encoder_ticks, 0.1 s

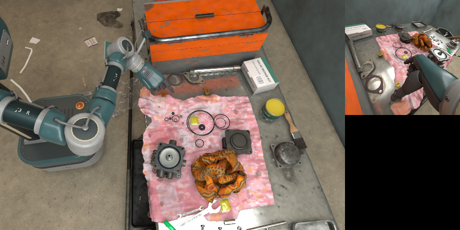R joints 71 26 -89 100 29 -95 139, 598 -29 120, 34 23 -91, 56 -83 -1, 72, tips 15 -12 123, 15 106 124, 6 43 74, -10 40 66, -21 39 60. Torso joints 405. Camera 553 -514 862, 8 40 -91, 99 -15 2
2851,2344,1040,3187,2380,965,3625,72,15,-12,123,15,106,124,6,43,74,-10,40,66,-21,39,60,405

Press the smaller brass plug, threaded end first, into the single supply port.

2855,2344,1044,3188,2385,961,3622,72,15,-12,123,16,106,124,6,43,74,-10,40,66,-21,39,60,379
